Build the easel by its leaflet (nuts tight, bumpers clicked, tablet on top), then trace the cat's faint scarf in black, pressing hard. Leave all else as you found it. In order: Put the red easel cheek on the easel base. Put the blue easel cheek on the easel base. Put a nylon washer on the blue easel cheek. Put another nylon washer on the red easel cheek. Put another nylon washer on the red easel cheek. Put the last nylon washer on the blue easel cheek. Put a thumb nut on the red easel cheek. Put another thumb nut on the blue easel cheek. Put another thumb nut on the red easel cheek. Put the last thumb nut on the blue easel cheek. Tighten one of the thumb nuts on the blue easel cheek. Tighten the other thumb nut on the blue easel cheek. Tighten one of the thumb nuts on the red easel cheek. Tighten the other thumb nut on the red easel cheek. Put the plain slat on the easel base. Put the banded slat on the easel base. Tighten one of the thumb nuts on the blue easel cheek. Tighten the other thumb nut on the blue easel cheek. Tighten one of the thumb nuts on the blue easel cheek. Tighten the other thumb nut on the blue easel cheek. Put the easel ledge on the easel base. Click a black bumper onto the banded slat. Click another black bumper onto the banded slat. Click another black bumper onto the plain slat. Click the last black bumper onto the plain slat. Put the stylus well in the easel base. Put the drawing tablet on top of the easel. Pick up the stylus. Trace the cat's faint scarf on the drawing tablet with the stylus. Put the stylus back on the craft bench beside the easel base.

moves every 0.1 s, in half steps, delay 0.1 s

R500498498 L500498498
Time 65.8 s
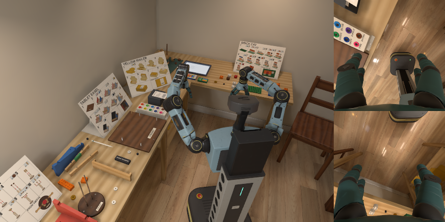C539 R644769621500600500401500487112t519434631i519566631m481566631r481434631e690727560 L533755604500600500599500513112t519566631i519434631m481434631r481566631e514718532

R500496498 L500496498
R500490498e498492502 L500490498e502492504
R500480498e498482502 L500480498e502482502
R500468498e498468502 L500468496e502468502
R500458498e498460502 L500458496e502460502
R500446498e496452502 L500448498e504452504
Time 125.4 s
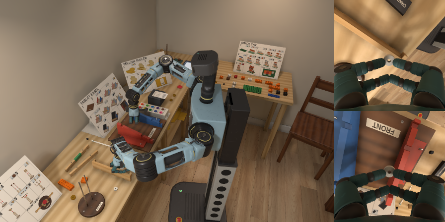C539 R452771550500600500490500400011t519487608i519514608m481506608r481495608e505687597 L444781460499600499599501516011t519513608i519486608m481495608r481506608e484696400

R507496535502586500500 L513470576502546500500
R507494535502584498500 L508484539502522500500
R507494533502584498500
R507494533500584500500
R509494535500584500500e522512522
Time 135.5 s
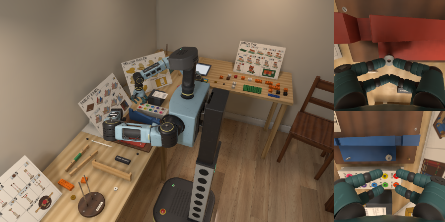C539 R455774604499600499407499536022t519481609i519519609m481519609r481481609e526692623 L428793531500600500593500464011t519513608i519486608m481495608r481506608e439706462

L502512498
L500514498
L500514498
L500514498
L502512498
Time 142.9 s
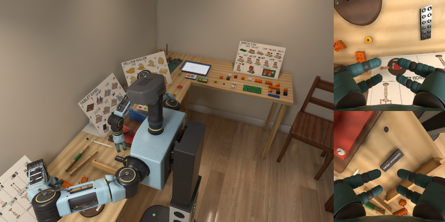C539 R435776496500600499538500407027t519478609i519521609m481521609r481479609e475691554 L361776418500600500453500412027t519521609i519478609m481479609r481521609e404696359

hold
hold
hold
hold
L493502473
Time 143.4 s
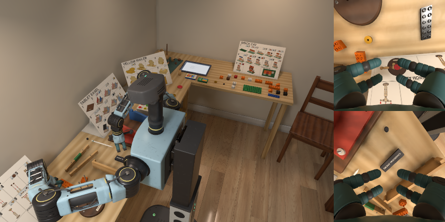C539 R435776496500600500538500407027t519478609i519521609m481521609r481479609e475691554 L361776417500600500453500412027t519521609i519478609m481479609r481521609e404696359

L480504442
L467510402
L459512380
L455514367e525510452
L451512363e522508462
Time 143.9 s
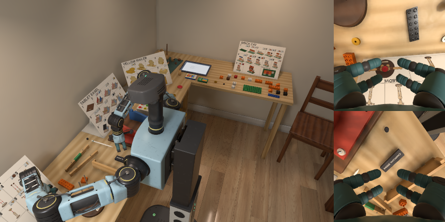C539 R435776496500600500538500407027t519478609i519521609m481521609r481479609e475691554 L355778401500600501453501412027t519521609i519478609m481479609r481521609e408698350

L451512361e519506470
L451514361e512510481
L455518365
L458524375498498502500
L467536404
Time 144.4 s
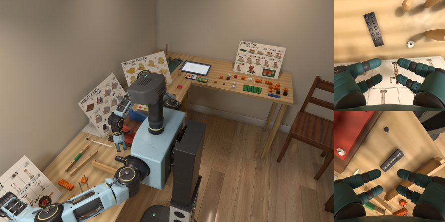C539 R435776496500600500538500407027t519478609i519521609m481521609r481479609e475691554 L345781375501600501453501412027t519521609i519478609m481479609r481521609e411700346

L478544436
L489536467
hold
hold
hold
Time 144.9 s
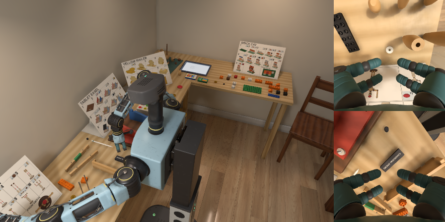C539 R435776496500600500538500407027t519478609i519521609m481521609r481479609e475691554 L340788361501600500454501411027t519521609i519478609m481479609r481521609e410704348

hold
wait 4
L504500502
L504504502
L504510502
L502512502
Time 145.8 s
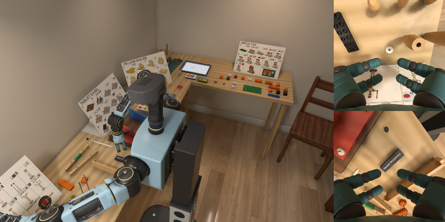C539 R435776496500600500538500407027t519478609i519521609m481521609r481479609e475691554 L340789361500600500454500411027t519521609i519478609m481479609r481521609e410705348

L502512500
L502512500
L504512500
L504512502
L504512502
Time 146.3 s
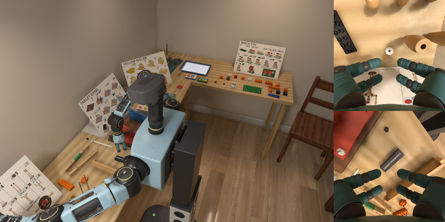C539 R435776496500600500538500407027t519478609i519521609m481521609r481479609e475691554 L340792361500600500454500411027t519521609i519478609m481479609r481521609e410706349

L502512502
L502512502
L502512502
L502512500
L504514500
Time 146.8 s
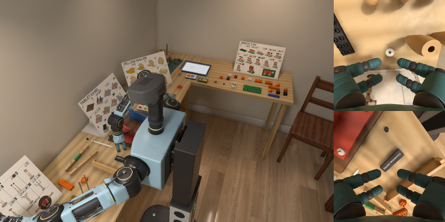C539 R435776496500600500538500407027t519478609i519521609m481521609r481479609e475691554 L340795361500600500454500411027t519521609i519478609m481479609r481521609e409708350

L504512500
L502512502
L502512500
L502512500
L504512500
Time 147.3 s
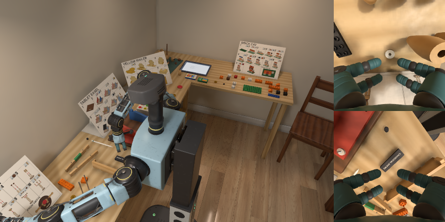C539 R435776496500600500538500407027t519478609i519521609m481521609r481479609e475691554 L340798361500600500454500411027t519521609i519478609m481479609r481521609e409710352

L502512500
L504512502
L502512502
L502512502
L502512500
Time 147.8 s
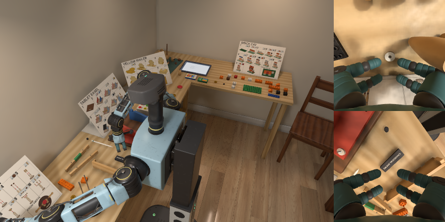C539 R435776496500600500538500407027t519478609i519521609m481521609r481479609e475691554 L340802361500600500454500411027t519521609i519478609m481479609r481521609e408712353

L504512500
L504512500
L502512502
L502512502
hold
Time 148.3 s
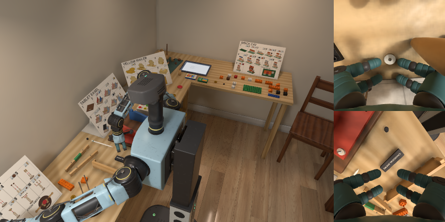C539 R435776496500600500538500407027t519478609i519521609m481521609r481479609e475691554 L340805361500600500454500411027t519521609i519478609m481479609r481521609e408714355

hold
hold
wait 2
Lt500495500i500505500m500505500r500495500
hold
Lt500495500i500505500m500505500r500495500
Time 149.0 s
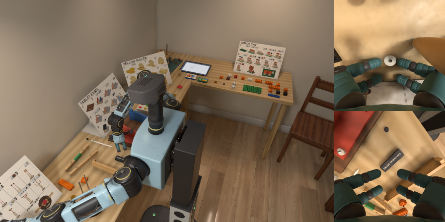C539 R435776496500600500538500407027t519478609i519521609m481521609r481479609e475691554 L340806361500600500454500411025t519520609i519479609m481479609r481521609e408714355

Lt500495500i500505500m500505500r500495500
Lt500495500i500505500m500505500r500495500
Lt500501500i500499500m500505500r500495500
Lm500505500r500495500
Lt500501499m500505500r500495500
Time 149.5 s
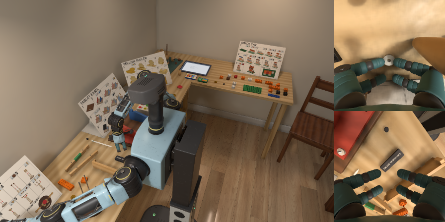C539 R435776496500600500538500407027t519478609i519521609m481521609r481479609e475691554 L340805361500600500454500411016t519515610i519483609m481488609r481512609e408714355

Lm500505500r500495500
Lm500505500r500495500
Li500501500m500501500r500499500
Lt500497498i500505497m500502497r500497497
Lm500502497
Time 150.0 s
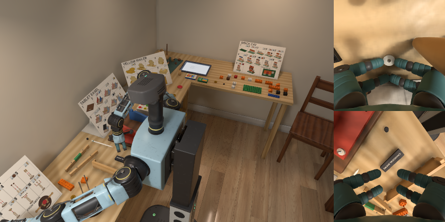C539 R435776496500600500538500407027t519478609i519521609m481521609r481479609e475691554 L340805361500600500454500411016t519515609i519484609m481493609r481507609e408714355

Lt500497499i500504498m500503498
hold
Li500503499m500503498r500497498
Lt500498500i500504499m500504498r500496498
Lt500497499i500505498m500504497
L502498500m500505497r500495497
L502496500t500496498i500506497m500506497r500494497
Li500507496m500506496r500494496
L504494500t500495497i500508495m500507495r500493495
L504492500
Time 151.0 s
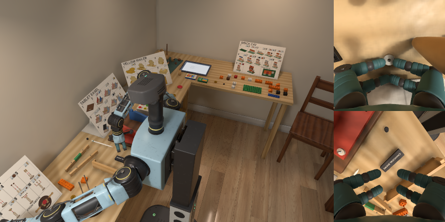C539 R435776496500600500538500407027t519478609i519521609m481521609r481479609e475691554 L340805361500600500454500411011t519513608i519486608m481494608r481506608e408714355

L504492500t500494496i500509494m500508494r500492494
L504486500
L504474502e499480494
L502464502
L502470502
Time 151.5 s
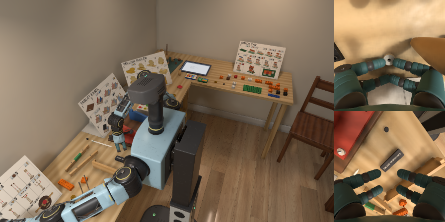C539 R435776496500600500538500407027t519478609i519521609m481521609r481479609e475691554 L340803361500600500454500411011t519513608i519486608m481495608r481505608e408712354

hold
hold
hold
R499502474 L502466500
R495506443 L504430500
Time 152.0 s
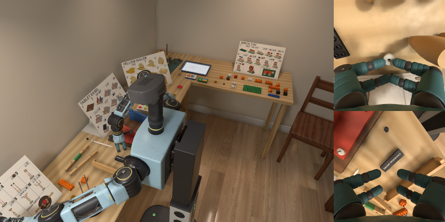C539 R435776495500600500538500407027t519478609i519521609m481521609r481479609e475691553 L340799361500600500454500411011t519513608i519486608m481495608r481505608e408709352

R491510409 L506390499
R491512387 L515374495
R488514372e404516408 L533384487
R487514364 L552410481
R487516362 L548446485
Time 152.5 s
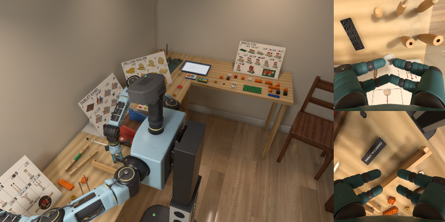C539 R432779475501600500538500407027t519478609i519521609m481521609r481479609e460693542 L343778360499600500454499411011t519513608i519486608m481495608r481505608e413701343

R487516362
R487520370
R487526382498498502500
R491538411e469534409
R498544440
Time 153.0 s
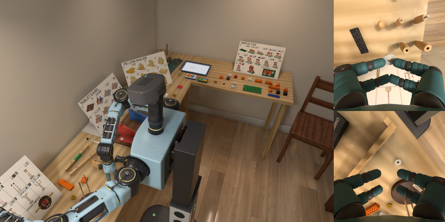C539 R428784446501600500538500408027t519478609i519521609m481521609r481479609e444701515 L347774359500600500454500411011t519513608i519486608m481495608r481505608e418698337

R501536468
hold
hold
hold
hold
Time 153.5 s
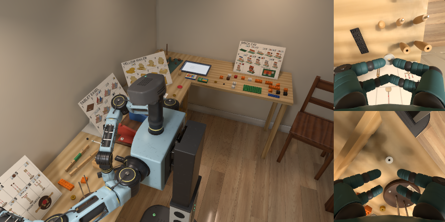C539 R428789441500600500538500408027t519478609i519521609m481521609r481479609e443704511 L347773359500600500454500411011t519513608i519486608m481495608r481505608e418698337

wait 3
L504498498
R502498504
hold
hold
R504500500
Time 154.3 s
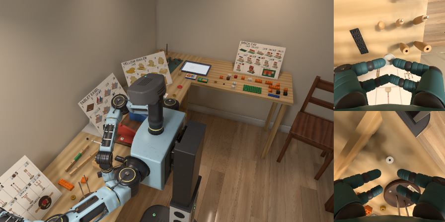C539 R428789442500600500538500408027t519478609i519521609m481521609r481479609e443704511 L347774358500600500454500411011t519513608i519486608m481495608r481505608e419698337

hold
hold
R502526500
R504552502
R504574502
R504576500
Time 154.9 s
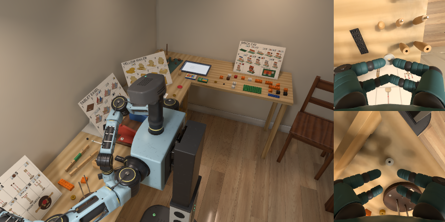C539 R428794442500600500538500408027t519478609i519521609m481521609r481479609e443706510 L347774358500600500454500411011t519513608i519486608m481495608r481505608e419698337

R504566500
R504550500
R504528502
hold
hold
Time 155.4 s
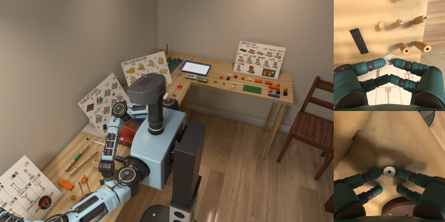C539 R429806442500600500538500408027t519478609i519521609m481521609r481479609e444714507 L347774358500600500454500411011t519513608i519486608m481495608r481505608e419698337

R502500500
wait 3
Rt500505500i500495500m500495500r500504500
hold
Rt500505500i500495500m500495500r500504500
Rt500505500i500495500m500495500r500504500
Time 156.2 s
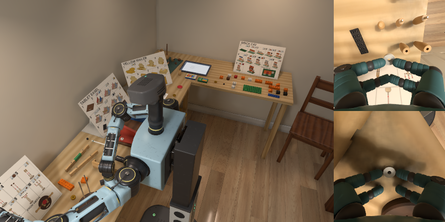C539 R429806442500600500538500408019t519482609i519517609m481518609r481482609e444714507 L347774358500600500454500411011t519513608i519486608m481495608r481505608e419698337

Rt500499500i500501500m500495500r500504500
Rt500499500i500501500m500495500r500504501
Rm500495500r500504501
Rm500495500r500505500
Rm500495500r500505500
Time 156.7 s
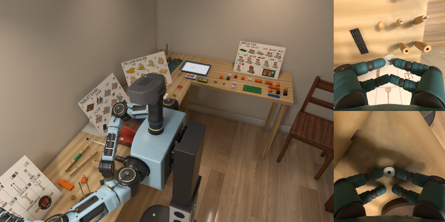C539 R429806442500600500538500408019t519483609i519518609m481511609r481487609e444714507 L347774358500600500454500411011t519513608i519486608m481495608r481505608e419698337

Rm500495500r500505500
Rm500495500r500505500
Ri500499500m500500499r500501500
Rt500503498i500495497m500497497r500503497
Rt500505497i500492495m500494495r500506495
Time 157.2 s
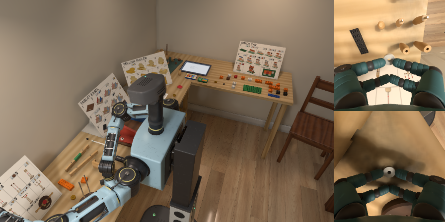C539 R429806442500600500538500408018t519483609i519517609m481506609r481493609e444714507 L347774358500600500454500411011t519513608i519486608m481495608r481505608e419698337

Ri500493496m500494496r500505495
Rt500502499i500497499m500497498r500503498
Ri500498500
Rt500502500m500496498r500504498
Ri500497499m500496497r500505497
R502500502
Rt500503499i500495498m500494496r500506496
R502498502
Rt500504498i500493496m500493495r500507495
R502496502
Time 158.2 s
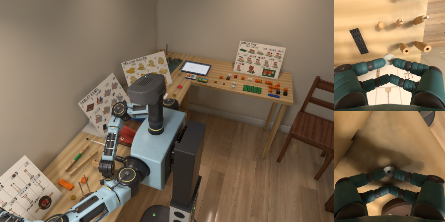C539 R429805442500600500538500408011t519486608i519513608m481505608r481494608e444714507 L347774358500600500454500411011t519513608i519486608m481495608r481505608e419698337

R502494500t500505497i500492495m500492494r500508494
R502492500
R502490500e497490494
R502478500
R504468502
R504470502
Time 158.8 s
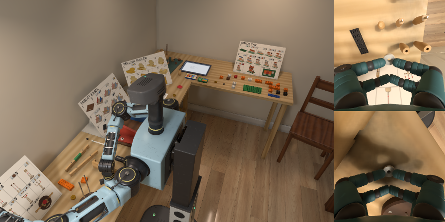C539 R429803441500600500538500408011t519486608i519513608m481505608r481494608e444711508 L347774358500600500454500411011t519513608i519486608m481495608r481505608e419698337

hold
hold
hold
hold
R502466500 L511498531500488500500
R502430500e499484508 L522498562500474500500e493492507
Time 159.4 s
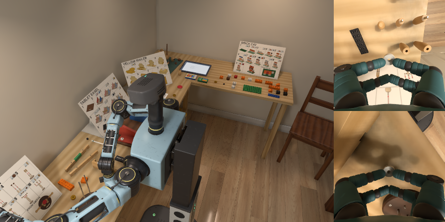C539 R429800442500600500538500408011t519486608i519513608m481505608r481494608e443709509 L347774358500600500454500411011t519513608i519486608m481495608r481505608e419698337

R502388500e498440520 L534500600500454500500e490490515
R502364504500504500500e500424522 L541500620500438500500e482490520
R498352520502518500500e507412533 L544502631500426500500e473496528
R494354542502538498500e517422552 L544502629500420500500e475494534
R486382579500556498500e533438578 L544502625502418500500e468494539
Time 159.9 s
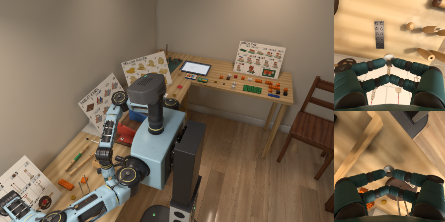C539 R428775443499600500533500406011t519486608i519513608m481505608r481494608e444695516 L354774380500600499491499400011t519513608i519486608m481495608r481505608e415697341

R479418614500570498500 L541500620502416500500
R474456640500580498500 L539500618502416500500t500495497i500510493
R473480650500586500500 L539500616502416500500
R474494648502588498500 L539502614502416500500
R474498646502588500500e572496583 L539502612502416500500e463496567
